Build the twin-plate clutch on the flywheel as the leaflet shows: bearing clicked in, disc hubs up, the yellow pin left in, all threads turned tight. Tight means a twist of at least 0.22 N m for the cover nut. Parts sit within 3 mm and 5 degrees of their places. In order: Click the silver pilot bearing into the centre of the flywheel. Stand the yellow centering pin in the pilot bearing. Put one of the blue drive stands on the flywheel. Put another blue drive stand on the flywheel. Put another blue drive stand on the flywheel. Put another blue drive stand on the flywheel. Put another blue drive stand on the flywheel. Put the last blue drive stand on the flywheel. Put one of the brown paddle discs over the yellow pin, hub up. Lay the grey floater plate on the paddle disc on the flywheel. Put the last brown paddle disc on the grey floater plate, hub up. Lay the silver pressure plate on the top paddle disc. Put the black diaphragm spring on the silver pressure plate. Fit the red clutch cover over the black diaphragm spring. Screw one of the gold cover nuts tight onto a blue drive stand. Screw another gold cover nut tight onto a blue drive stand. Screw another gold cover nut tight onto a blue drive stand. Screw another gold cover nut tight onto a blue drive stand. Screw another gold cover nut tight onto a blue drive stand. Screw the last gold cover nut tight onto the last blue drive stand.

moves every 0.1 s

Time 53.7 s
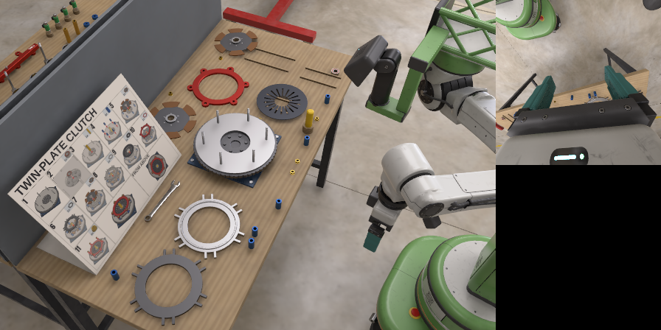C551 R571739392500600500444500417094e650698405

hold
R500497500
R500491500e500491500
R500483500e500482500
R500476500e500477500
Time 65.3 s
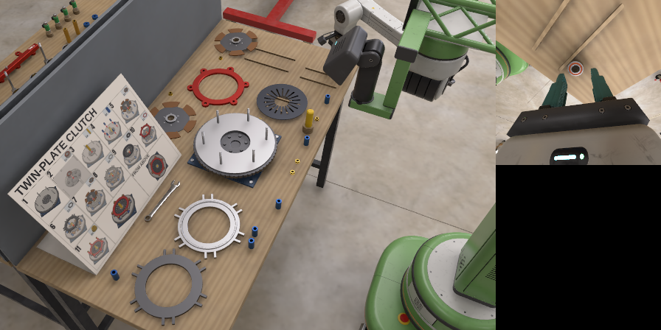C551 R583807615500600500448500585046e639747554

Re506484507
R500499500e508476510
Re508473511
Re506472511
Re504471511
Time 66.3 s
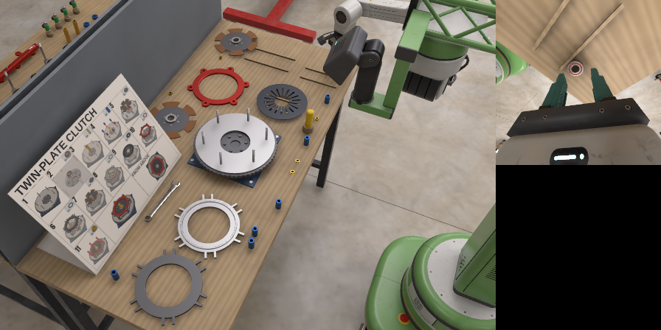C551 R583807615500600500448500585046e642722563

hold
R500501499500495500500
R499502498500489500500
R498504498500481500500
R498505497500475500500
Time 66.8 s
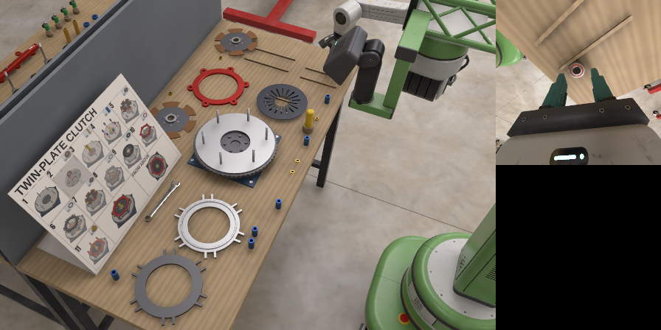C551 R583808614500600500432500573046e642723563

R498505497500473500500
R498505497500474500500
R498505498500479500500
R498505498500485500500
R499507499500492500500
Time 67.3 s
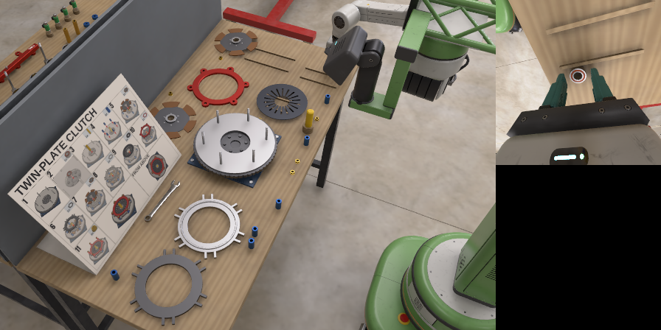C551 R582811613500600500410500543046e641723564

R500508499500497500460
R500505499500499500460
R500501500500500500460
hold
R500500500500500500460
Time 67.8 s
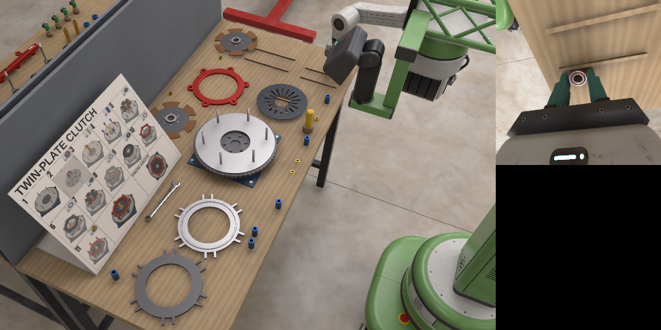C551 R582813613500600500409500542031e641725564

R500500500500500500465
hold
hold
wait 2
R498488498500501500500
R495478494500502500500
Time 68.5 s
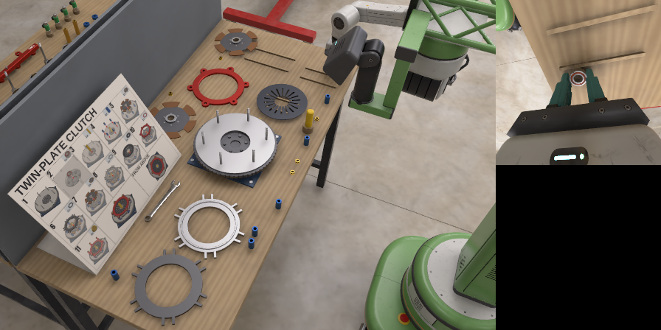C551 R581810612500600500410500543030e641724564

R483474482500503501500
R472477471500504501500
R464481464500505500500
R462485461499506500500
R462487461499506500500
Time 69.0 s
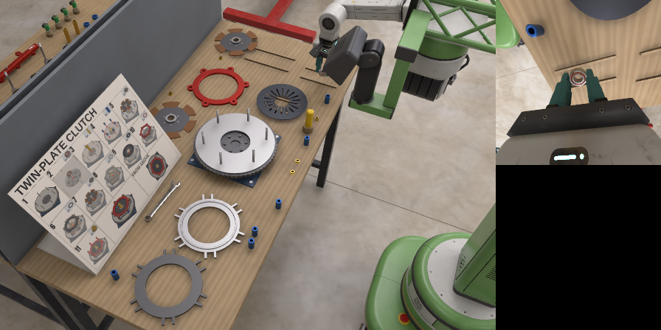C551 R565800596500600500414500550030e639717566

R462487461500505500500
R462487461500505500500
R462487461500506500500
R462487461499506500500e472501507
R461487461499505500500
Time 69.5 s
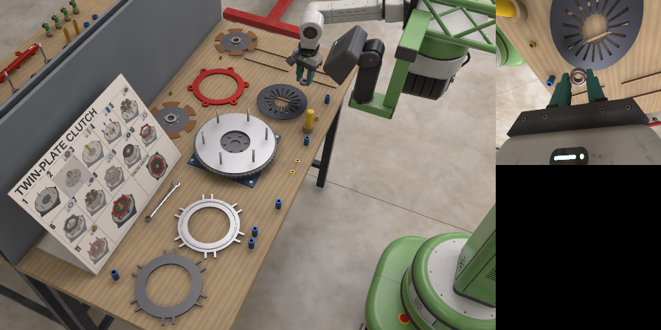C551 R545793576500600500419500559030e627715570

R462487461500505500500
R462487461500505500500
R462487461500506500500
R462487461500506500500
R462486461500505501500
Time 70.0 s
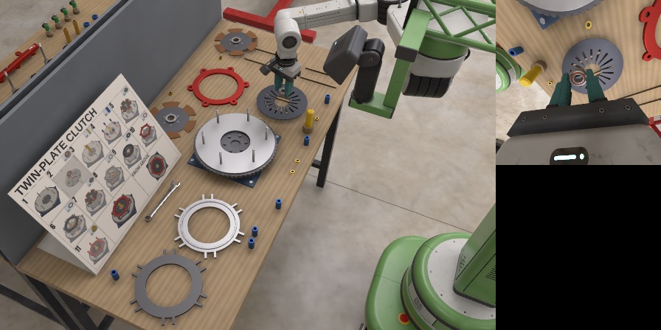C551 R525787555500600500426500567030e607714573

R462487460500505501500
R462487460500505500500e453502495
R462487461500505500500e451501492
R462487461499506500500
R462487461500506500500
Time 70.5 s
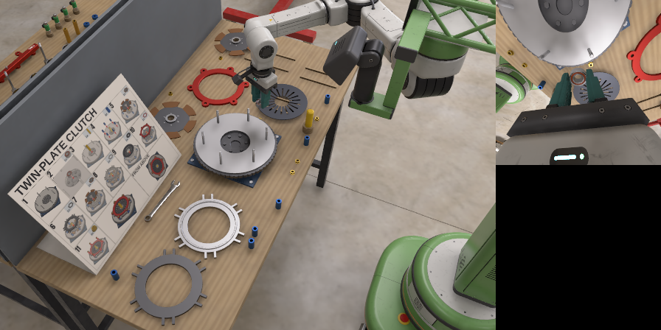C551 R505780535500600500433500574030e582713570

R462492461500506501500
R462499461500506501500
R466515465500506500500
R472530471500505500500
R483541483500504501500
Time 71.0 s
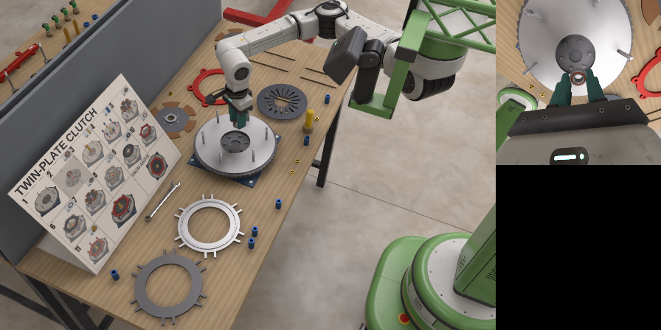C551 R488787517500600500440500580030e559716560

R492542492500503501500
R498534498500502501500
R500523499
R501511500
hold
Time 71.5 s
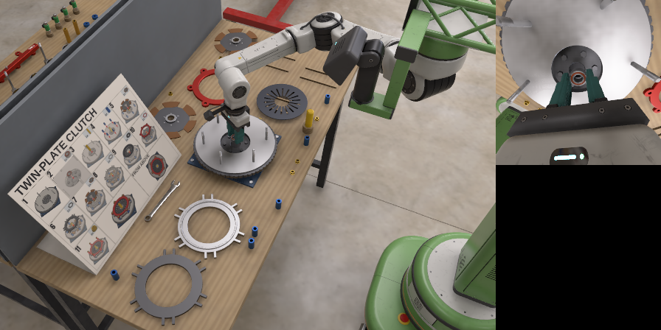C551 R487800516499600500442500582030e557724556

hold
R500499500
hold
R500502499
R500507498500501499500
R500510498
R500510498
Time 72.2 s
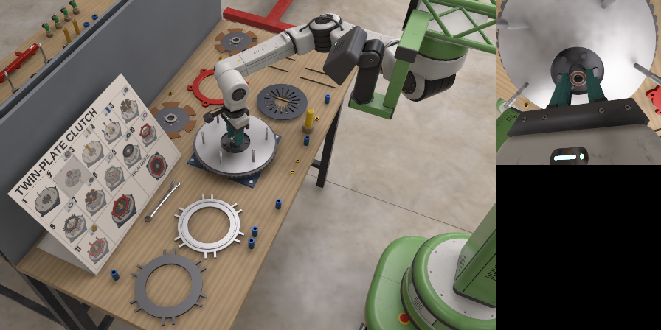C551 R486803515500600500443500582030e556725555

R500508499
R500506500
R500504501
hold
hold
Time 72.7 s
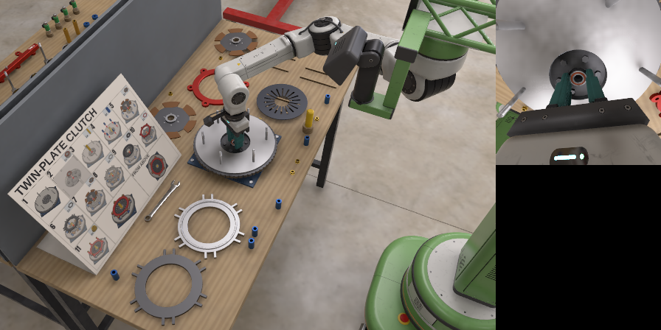C551 R486806515500600500443500582030e556727555

hold
R500500500500500500510
R500500500500500500506e502504500
hold
hold
hold
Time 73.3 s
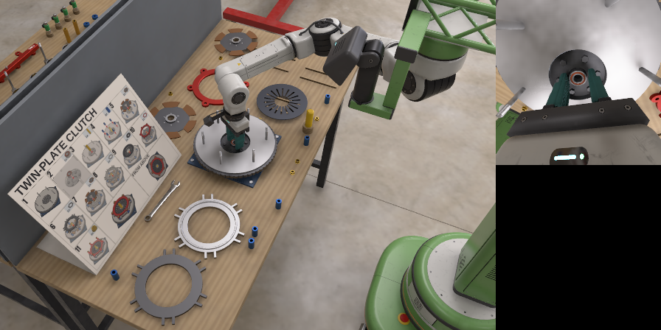C551 R486806515500600500443500582038e556728555

hold
R500497500
R500492500
R499491499500500500478
R500495499
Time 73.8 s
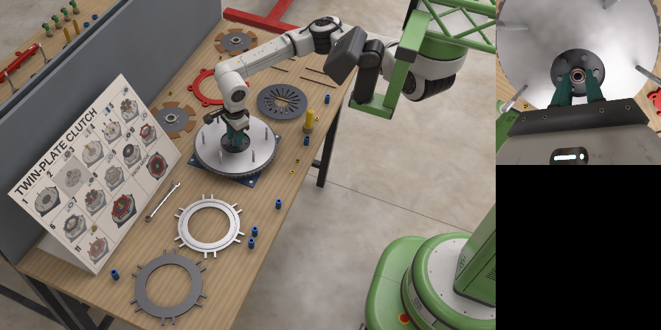C551 R486803515500600500443500582023e556727555

hold
hold
R500499500
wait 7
R501501500
R501503500
R500504500
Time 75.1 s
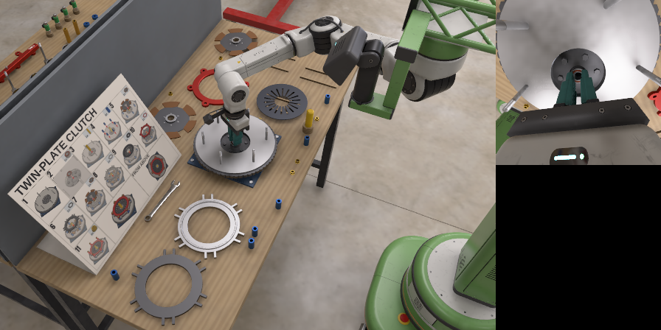C551 R486804515500600500443500582014e556727555

R500504500
R500505500
R500507500
R500509500
R500510500
R500511500
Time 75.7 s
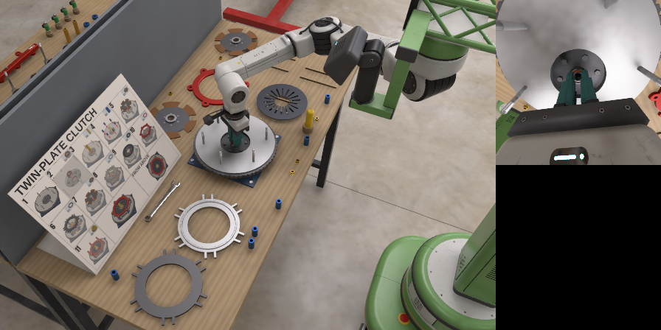C551 R486804515500600500443500582014e556727555

hold
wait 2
R500499500
R501486500
R507466503
R516454506500501501524
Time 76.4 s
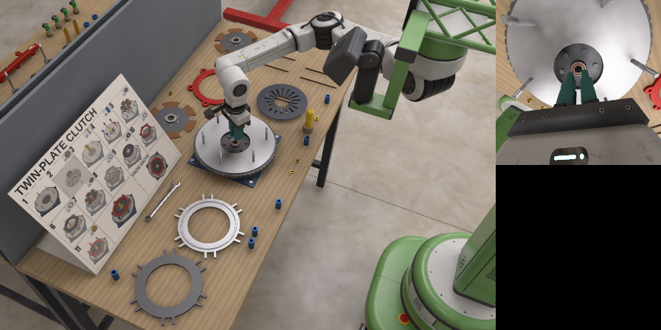C551 R488795516500600500443500582014e557724557

R530461511500502500500
R541472515500503500500
R549482518500504499500
R551487519500504499500e550496520
R552491519500504499500e552497517
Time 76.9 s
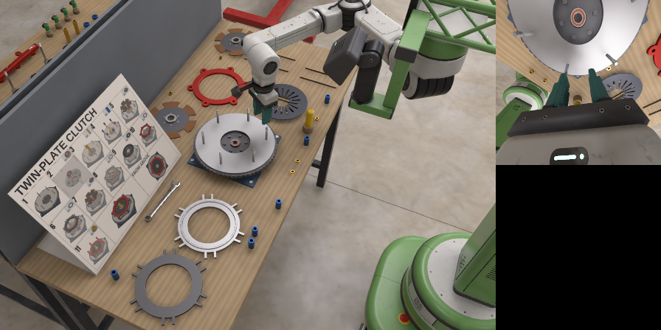C551 R511783524500600500448500586038e577716568

R552491519500503500500
R553491519500503500500
R553490520499504499500
R552491520499504499500
R550493519500504499500
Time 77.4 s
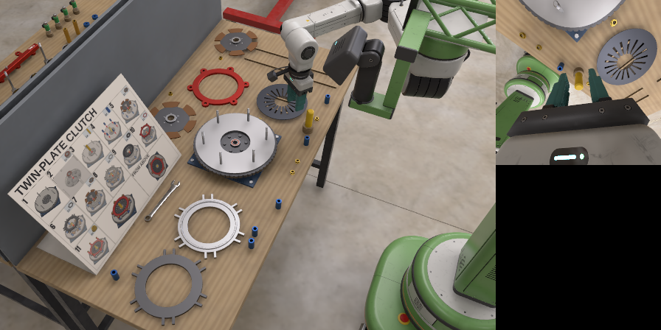C551 R538779534499600500454500589038e607712573

R544504516500503499500
R534516512500503499500
R520521507
R508518503500501500500
R502510501
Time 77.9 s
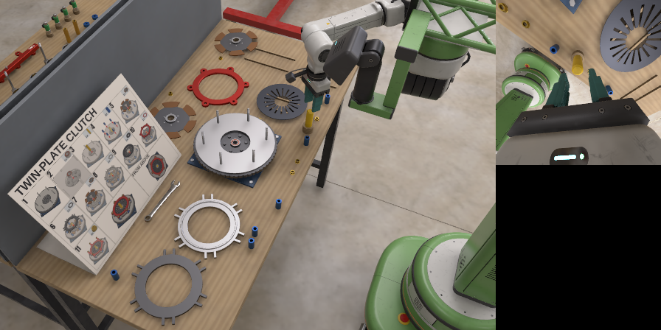C551 R550786539500600500457500590038e625713571

R500503500
hold
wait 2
R498508499e498509499
R497516498
R498522498
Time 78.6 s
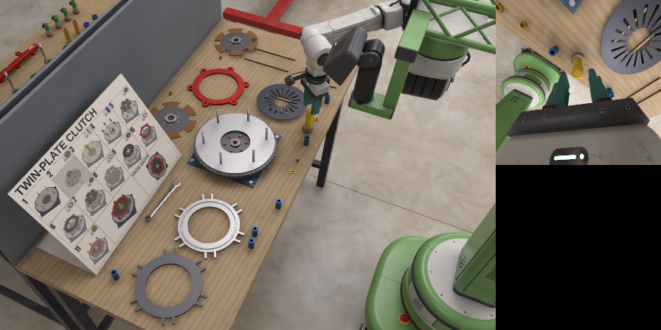C551 R549790538500600500457500590038e624717571

R499521499
R500517499
R500511500
hold
R500502500
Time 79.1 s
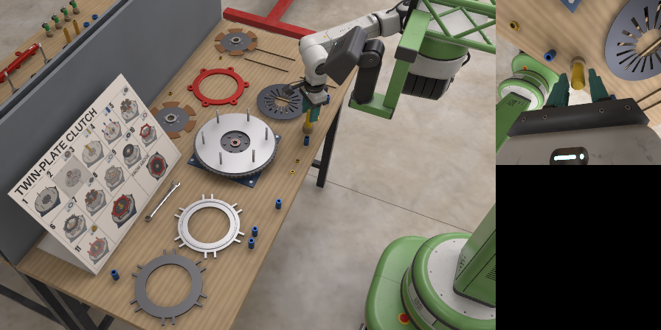C551 R549797538500600500457500590038e623721570

hold
R500500500500500500462
hold
hold
hold
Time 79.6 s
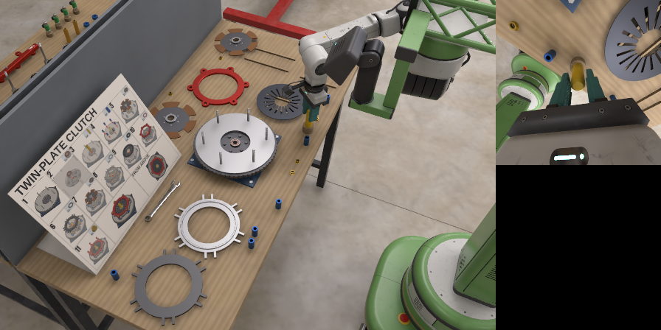C551 R549797538500600500457500590026e623721570

hold
hold
hold
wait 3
R500488500
R499475499
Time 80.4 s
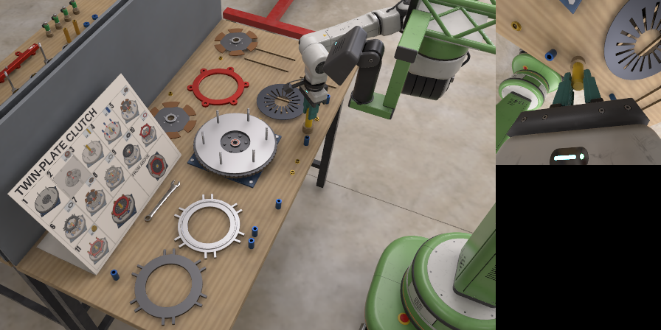C551 R549794538500600500457500590022e623720570

R494463498
R486458495e484480506
R472463489e467485507
R459473485e451491506
R452480483e442493503
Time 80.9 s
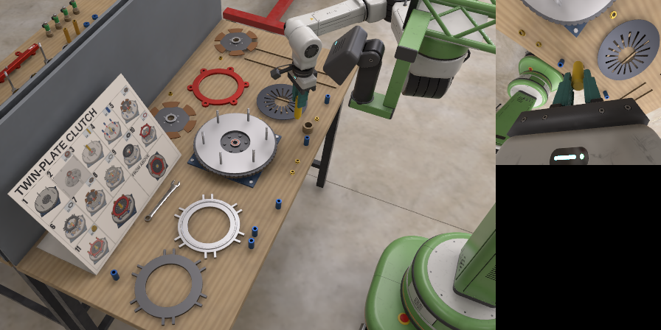C551 R536777533500600500457500590022e611711573

R452482482e443495499
R452482481
R451482482
R451482482
R452483482
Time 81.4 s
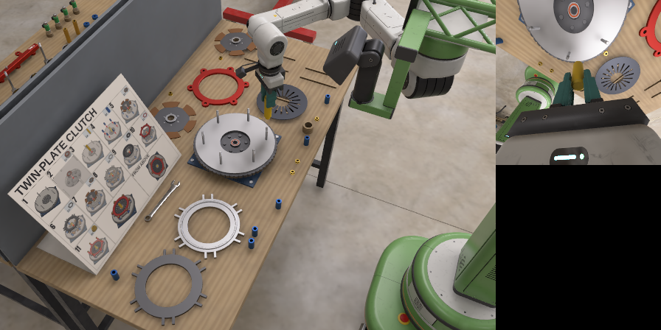C551 R510767524501600500457500590022e581708570

R451487482
R451494482
R456511484
R464527487
R477539492
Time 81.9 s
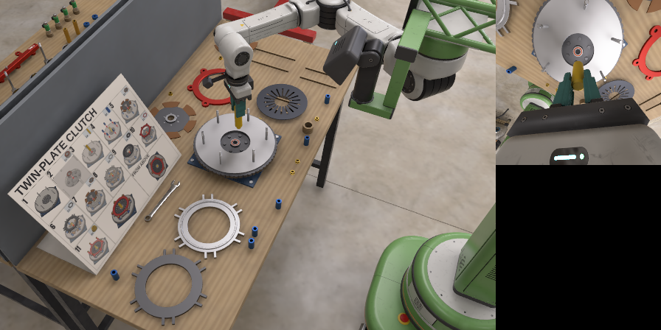C551 R488772516501600500457500590022e558708560

R489541496
R497533499
R500522500
R500511500
R501504500
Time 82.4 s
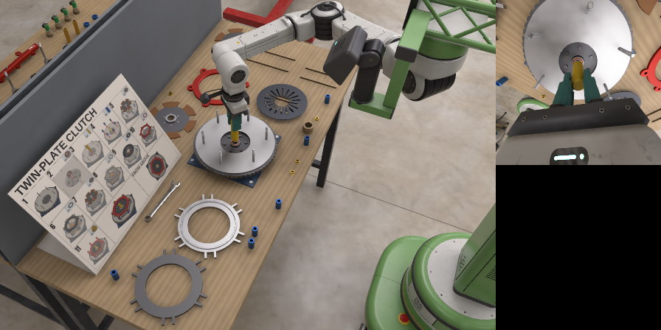C551 R486785515500600500457500590022e556716558

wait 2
R501500500
R501502500
R501504500
R500505500
R500505500
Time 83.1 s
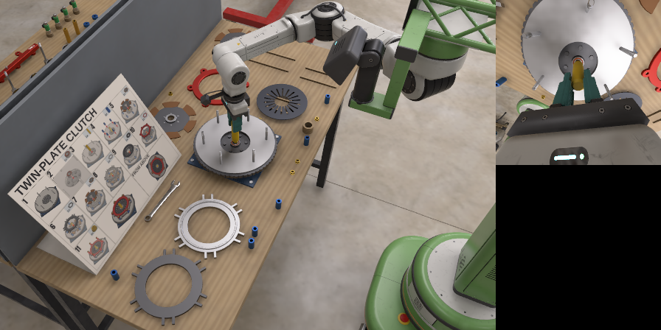C551 R486787515500600500457500590022e556717558

R500504500
R500504500
R500505500
R500505500
R501504500
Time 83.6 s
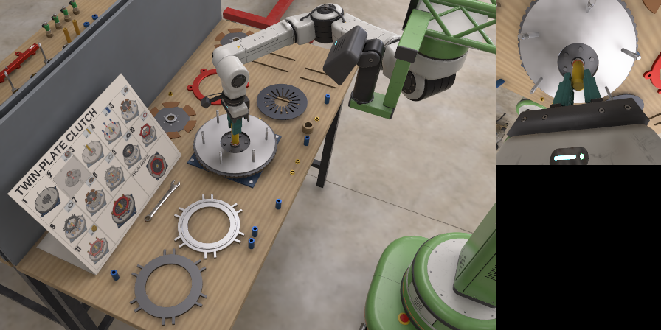C551 R486789515500600500457500590022e556718557

R501503500
hold
hold
R500501500500500500514
hold
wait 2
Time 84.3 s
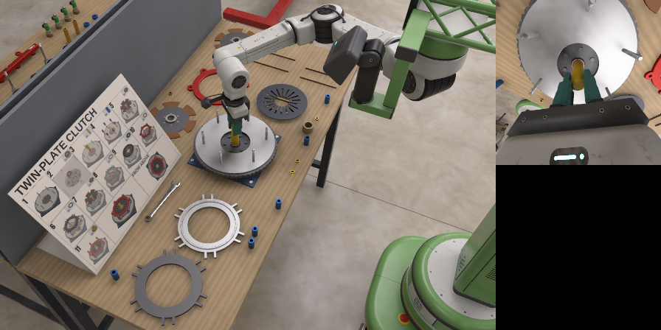C551 R486790515500600500457500590028e556718557

hold
hold
hold
hold
R501489500
R502477500
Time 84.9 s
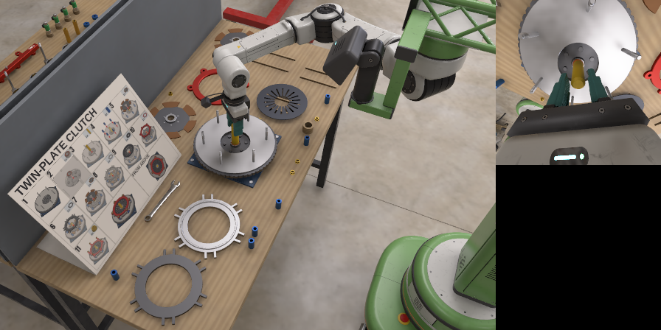C551 R486787515500600500457500590036e556718558

R509468501e505486506
R518467502500500500496e514486511
R533482504e526493516
R544500506
R550512507500500499500
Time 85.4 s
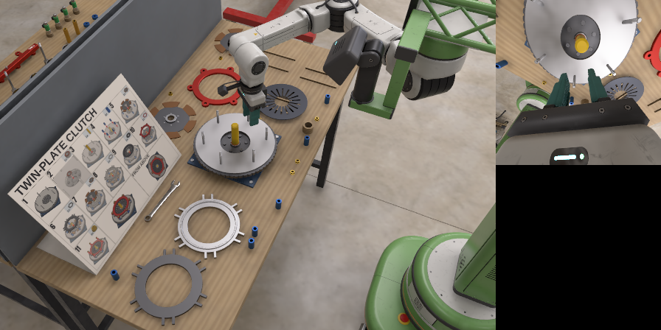C551 R502779517499600500457500590033e566713564

R550514507
R551514506
R550513506
R550513506
R550514507
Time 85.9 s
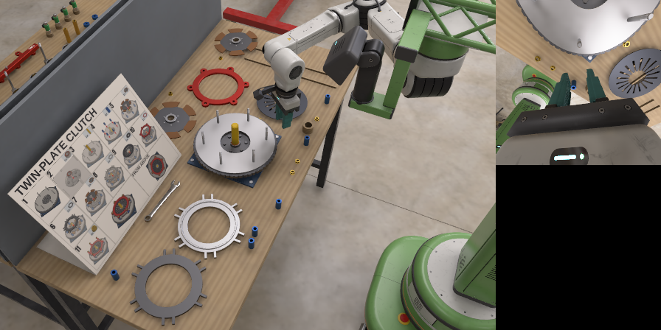C551 R528786520500600500457500590032e589716571

R550515506e548507504
R547517506e548509501
R537523505
R525528503
R513526501
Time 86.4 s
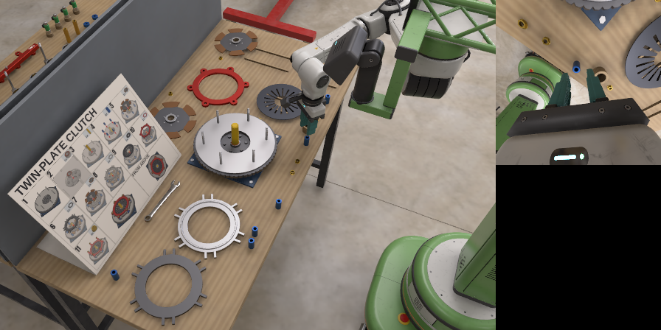C551 R547798523500600500457500590032e611721571

R505518501
R501509500
R500503500
hold
hold
hold
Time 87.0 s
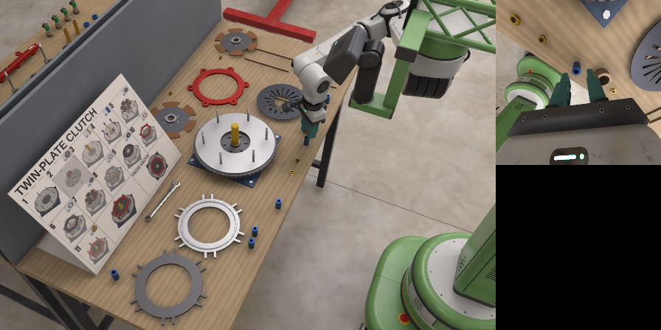C551 R547802523500600500457500590032e612723571

R499506498
R498513497
R498517497
R499516498
R500513500
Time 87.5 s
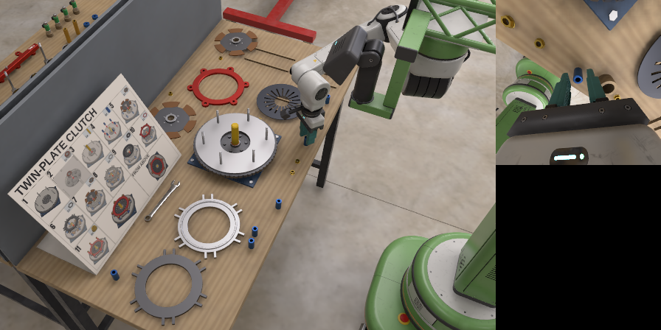C551 R547809522500600500457500590032e610727570

R500509500
R500504500
hold
hold
R500499500500500500468
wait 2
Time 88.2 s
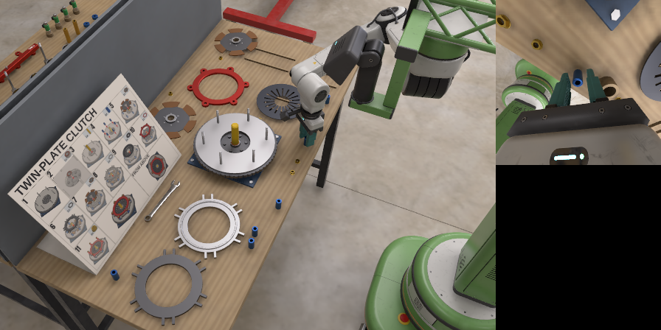C551 R547810522500600500457500590032e610728569

hold
hold
hold
hold
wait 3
R500489500
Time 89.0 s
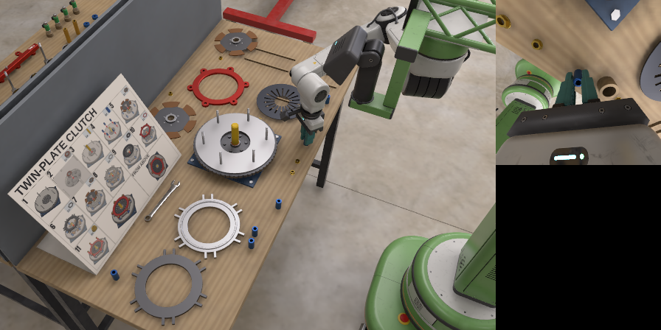C551 R547810522500600500457500590017e610728569

R497477499
R489464498e491485505
R480458497
R468461496
R459467495
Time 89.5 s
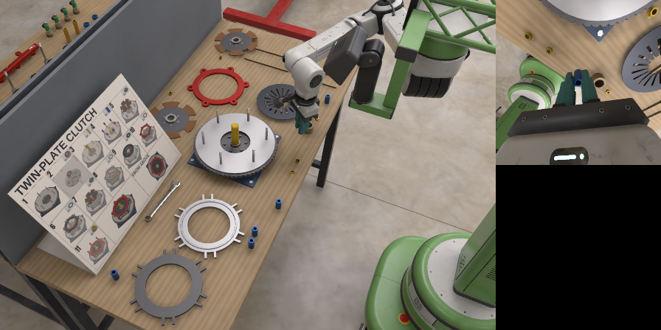C551 R539793521500600500457500590017e602720572

R454472493
R453474493
R456477494
R462482495
R474494496
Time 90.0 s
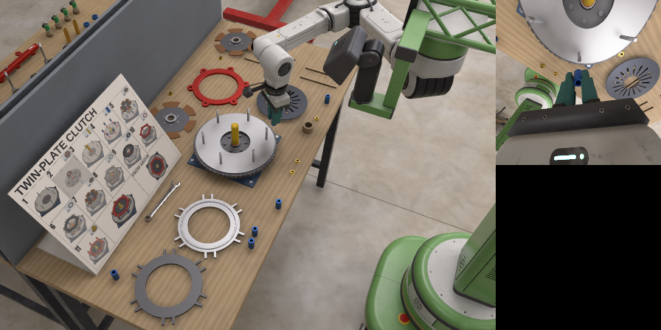C551 R516781518501600500457500590017e580714569

R486505498
R495507500
hold
hold
hold
R500504500
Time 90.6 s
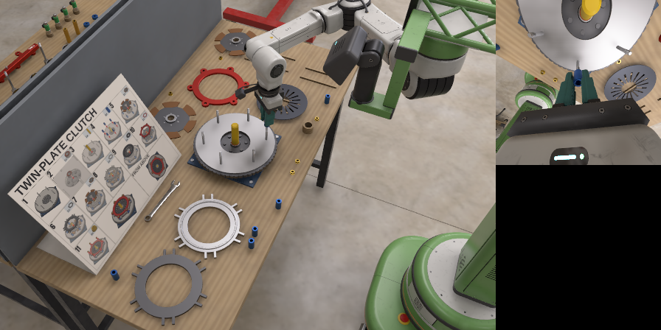C551 R512782517500600500457500590017e577715568

R500509500
R500512499
R500514499e501512498
R500521500
R501526500
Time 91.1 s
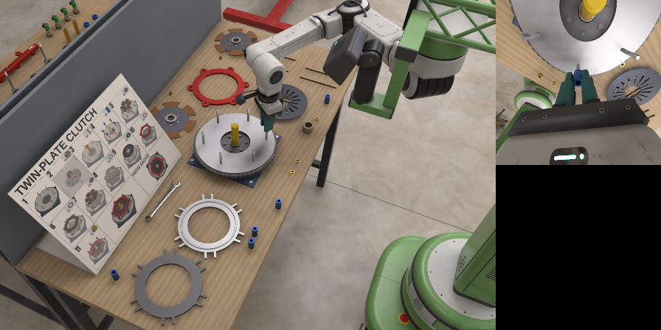C551 R512789517500600500457500590017e577720567

R501524500
R500518500
R500512500
R500508500
R500504500
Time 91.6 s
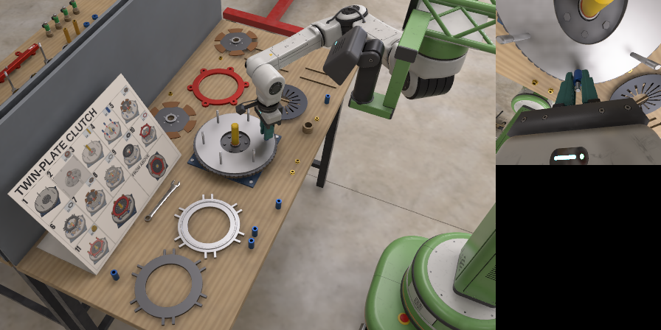C551 R512798517500600500457500590017e577725566

hold
hold
R500499500500500500513
hold
hold
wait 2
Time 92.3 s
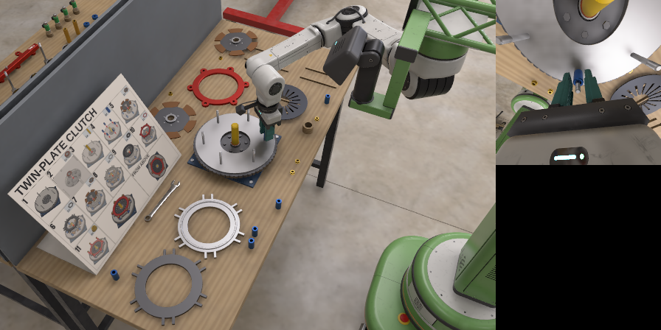C551 R512799517500600500457500590029e577725566

hold
hold
hold
R500488500
R501475499
R501462493500499500500
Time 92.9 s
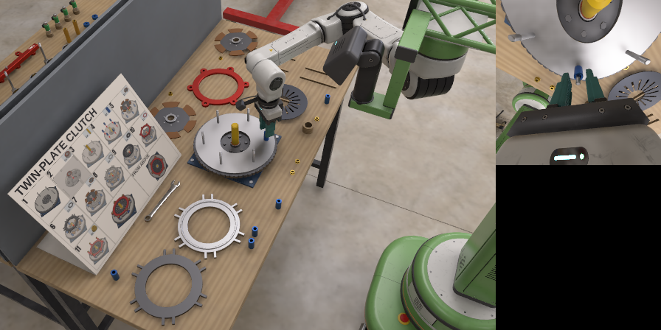C551 R512792517500600500457500590030e577722567

R502459484500498500503
R505476467500495500500
R507500453500492500500e474507488
R508513446500491500500
R508515445500491500500
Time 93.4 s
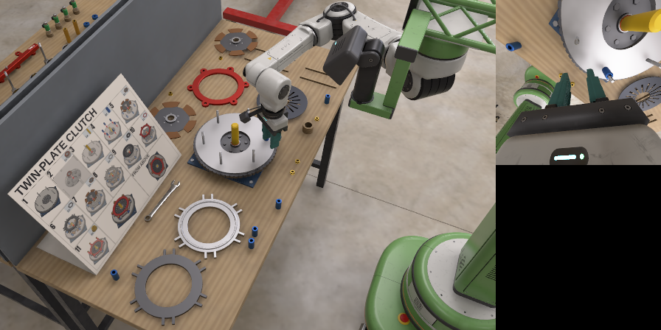C551 R515787496500600500447500585033e566720563

R508515445500491500500
R508515445500491500500
R508515446500492500500
R508515447499492500500
R507515450499492500500e470519465
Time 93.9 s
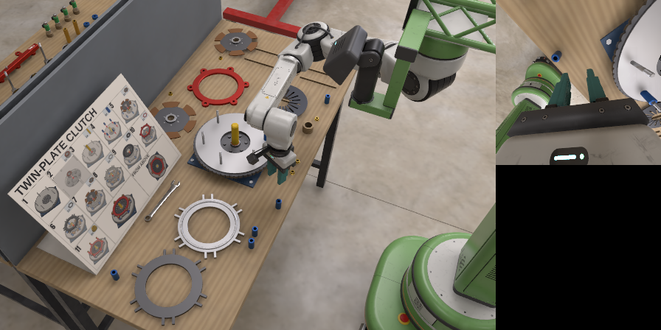C551 R519795468500600500435500576033e547727548

R506515457500493500500
R504515472500495500500
R502515487500497500500
R501510496
hold
